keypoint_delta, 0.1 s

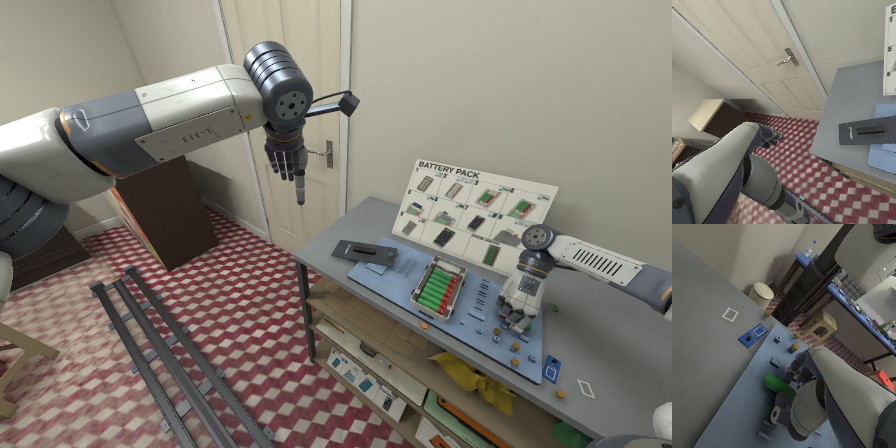R 457 547 327, 0 100 1, -61 0 -79, 6, tips 18 32 106, 19 61 107, 7 45 62, -10 43 56, -22 42 51. L -83 218 446, 0 100 0, 23 0 -97, 96, tips 15 12 123, 21 -106 124, 4 -106 125, -13 -107 122, -28 -104 102. Base. Camera 560, 0 58 81, 100 0 0

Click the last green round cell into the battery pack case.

R500490500496499495503499504t501507497i501494497m500500501r500500500l501500500 L500500500
